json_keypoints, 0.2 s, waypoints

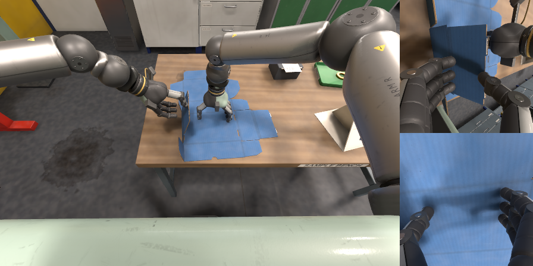R 579 -65 19, 1 -1 -100, 4 -100 1, 102, tips 0 -61 145, 23 57 147, 0 59 147, -23 59 146. L 523 70 144, 17 -60 -78, -6 -80 60, 34, tips 0 27 145, 23 -25 146, 0 -25 147, -23 -24 147. Base. Head -1 58. Camera 121 -1 611, 53 -1 -85, -1 -100 0
{"right": {"points": [578.4, -64.1, 139.3, 576.5, -4.1, 18.9, 581.9, -125.7, 19.8], "thumb": [0.0, -60.6, 144.9], "index": [23.0, 57.5, 146.7], "middle": [0.0, 58.9, 146.6], "ring": [-23.0, 59.0, 146.4]}, "left": {"points": [502.5, 142.7, 237.6, 521.8, 48.8, 160.5, 524.9, 92.0, 127.8], "thumb": [0.0, 27.1, 145.1], "index": [23.0, -24.7, 146.5], "middle": [0.0, -24.8, 146.7], "ring": [-23.0, -24.3, 146.6]}, "base": [0.0, 0.0, 0.000], "head": [-0.010, 1.007]}

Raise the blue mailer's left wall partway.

{"right": {"points": [578.2, -64.6, 125.5, 575.4, -4.0, 5.9, 580.7, -123.5, 5.1], "thumb": [0.0, -61.0, 145.2], "index": [23.0, 56.2, 146.6], "middle": [0.0, 55.2, 147.5], "ring": [-23.0, 54.2, 148.3]}, "left": {"points": [503.6, 179.9, 244.8, 522.6, 85.5, 168.2, 525.5, 128.8, 135.1], "thumb": [0.0, 26.5, 144.4], "index": [23.0, -24.3, 146.8], "middle": [0.0, -25.1, 146.8], "ring": [-23.0, -24.6, 146.7]}, "base": [0.1, 0.1, -0.001]}
